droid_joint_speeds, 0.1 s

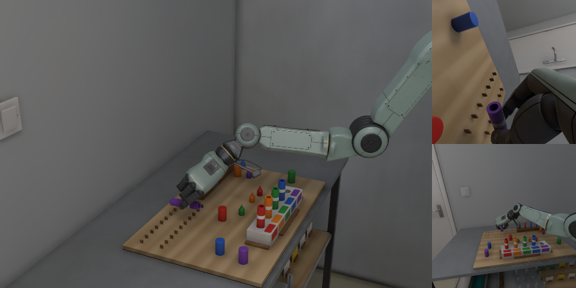R joints -32 24 71 29 -49 -87, 648 437 84, 60 12 -79, -12 99 5, 7, tips 20 37 148, 22 73 151, 8 52 78, -13 50 69. Torso joints 700. Base. Camera -293 1582 899, 54 -74 -39, -81 -59 0

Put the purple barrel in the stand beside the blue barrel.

[0.18, -0.28, 0.60, -0.02, -0.44, 0.72, 1.00, 0.000, 0.000, 0.000, 0.000, 0.000, 0.000, 0.000, 0.000, 0.000, 0.000, 0.000, 0.000, 0.000, 0.000, 0.000, 0.00]
